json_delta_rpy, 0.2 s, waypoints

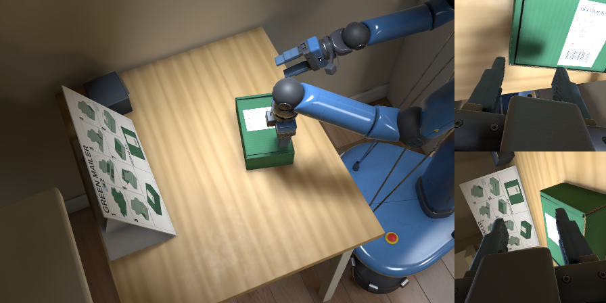R 477 -173 162, 90 4 -43, -42 -2 -91, 60. L 520 49 161, 0 -15 -99, 3 -99 15, 60. Base. Camera 717 865 1468, -3 -51 -86, -99 11 -3

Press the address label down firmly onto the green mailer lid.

{"done": true}
